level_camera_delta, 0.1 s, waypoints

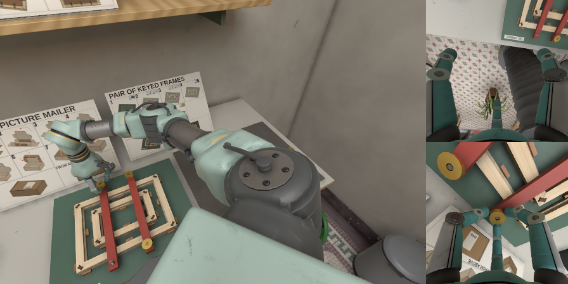R -406 612 411, 0 100 0, -64 0 -76, 32, tips 0 -25 146, 21 12 147, -20 12 147. L -415 339 13, 0 100 0, 42 0 91, 142, tips 0 82 147, 71 -41 147, -71 -41 147. Base. Head -65 44. Camera 684, 0 70 71, 100 0 0

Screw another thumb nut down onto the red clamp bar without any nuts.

R501499499499452500502t500500500i501500500m499500500 L500500500500500500500 B500500500 E503501
